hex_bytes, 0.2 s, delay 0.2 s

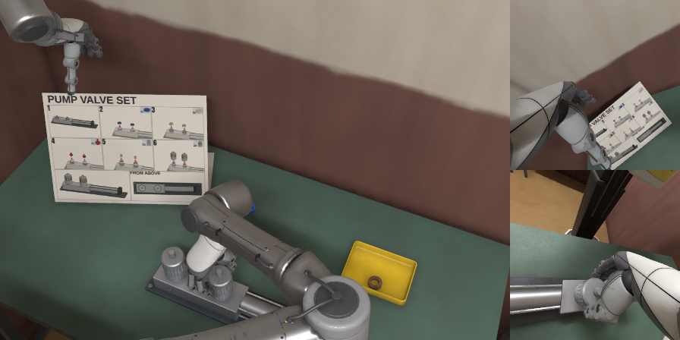R -89 1116 629, 24 96 15, -80 28 -52, 48, tips 13 20 134, 27 83 135, 7 84 135, -11 47 60. L -356 747 905, 0 100 0, -15 0 -99, 104, tips 9 10 133, 25 -112 135, 6 -113 135, -11 -113 131. Camera 1227, -1 76 65, 100 1 0

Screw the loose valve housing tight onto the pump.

8008087FE809998CC3AF68008008008008008008008008008008008007FF800800800800800000800800800800800800800800800800800800
